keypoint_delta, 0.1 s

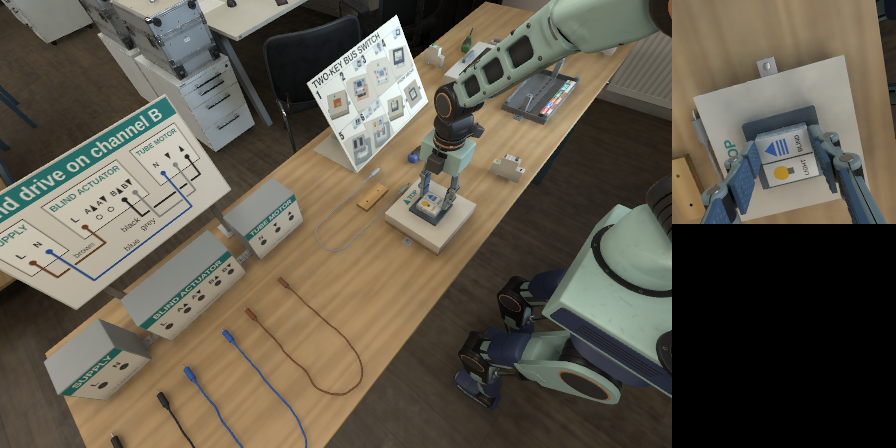R 182 655 506, 0 100 0, 73 0 -69, 53. Base. Camera 743, -10 83 55, 99 12 0

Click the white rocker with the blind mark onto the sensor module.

R499500501487501513515501486 B500500500
